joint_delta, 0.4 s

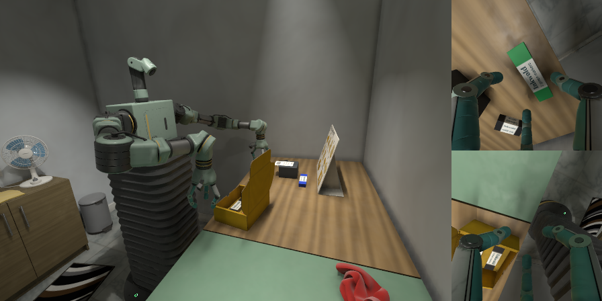R joints 84 41 -95 110 121 -102 -70, 436 -177 149, -10 2 -99, -98 15 10, 61, tips 0 -39 147, 33 19 146, -33 19 147. L joints 43 64 -44 72 104 -102 27, 466 565 72, 3 -1 -100, -100 7 -3, 89, tips 0 53 146, 46 -26 147, -46 -26 147. Torso joints 407. Base. Camera 836 -792 561, -41 87 -28, 91 41 -7

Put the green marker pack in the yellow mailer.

R500500500500500500500499t500500500i500500500m501500500 L460473504455453569450501t500500500i500500500m500500500 B500500500
